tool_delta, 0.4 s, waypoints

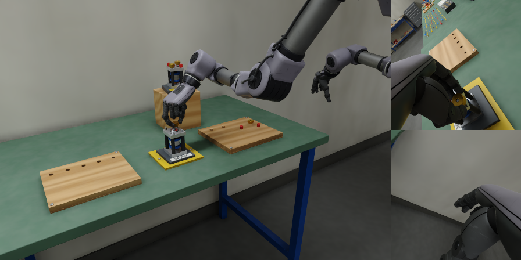R 570 420 1343, 20 98 10, -17 -7 98, 96, tips 15 -12 123, 26 105 124, 5 106 125, -16 106 122, -40 102 103. L -81 394 992, 0 100 0, 85 0 53, 18, tips 15 -30 124, 22 -63 126, 5 -63 125, -11 -40 63, -27 -38 56. Base. Camera 1365, -1 40 92, 100 3 0

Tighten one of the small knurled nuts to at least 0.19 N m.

R500500500i500500500r500500500 L500500500500500592485t501484495i499510497m500508497r500499495l500499497 B500500500
